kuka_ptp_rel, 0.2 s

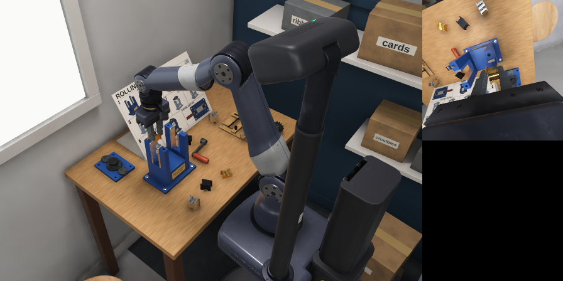R joints -10 34 79 0 68 6, 527 84 254, -1 0 -100, -7 100 0, 26. Torso joints 540. Base. Camera -315 681 1171, 51 -52 -68, -72 -69 0

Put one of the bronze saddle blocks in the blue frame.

PTP_REL {A1 0.24, A2 0.32, A3 0.59, A4 -0.01, A5 -0.90, A6 -0.60}
GRIP(14.7)
